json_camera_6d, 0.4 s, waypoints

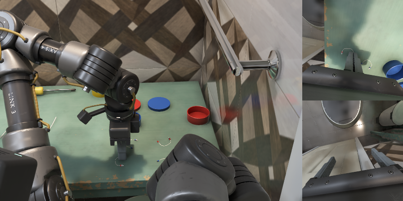R 106 295 614, 1 84 55, -6 -54 84, 110. L -73 136 992, 1 84 55, -4 -54 84, 2. Camera 666, -1 -84 -55
{"right": {"position": [0.106, 0.295, 0.614], "rotation": [-0.998, 0.036, -0.043, -0.056, -0.544, 0.837], "gripper": 0.110}, "left": {"position": [-0.073, 0.136, 0.992], "rotation": [-0.999, 0.027, -0.029, -0.039, -0.544, 0.838], "gripper": 0.002}}

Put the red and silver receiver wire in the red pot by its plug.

{"right": {"position": [0.106, 0.295, 0.615], "rotation": [-0.998, 0.036, -0.043, -0.056, -0.544, 0.837], "gripper": 0.110}, "left": {"position": [-0.073, 0.120, 0.969], "rotation": [-0.999, 0.028, -0.028, -0.039, -0.545, 0.838], "gripper": 0.004}}
